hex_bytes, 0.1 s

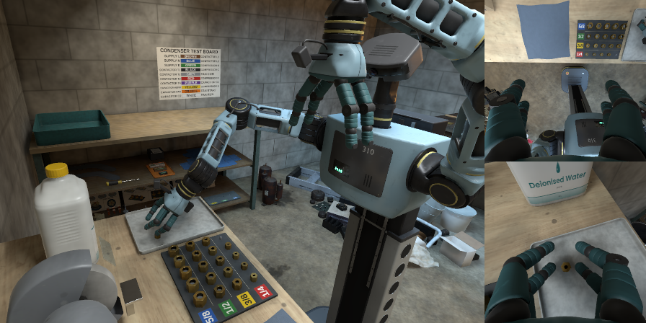R -243 526 741, -65 74 -15, -23 -1 97, 29, tips 19 -23 131, 19 22 131, -19 23 131, -19 -23 131. L 152 128 478, 0 100 0, -52 0 86, 112, tips 19 66 131, 19 -66 131, -19 -66 131, -19 66 131. Base. Camera 581, 2 38 92, 100 -5 0

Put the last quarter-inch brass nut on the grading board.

7FE7FE8058108007FFBD4800800800800800800800800800800800800800800800800800800000800800800800800800800800800800800800800800800
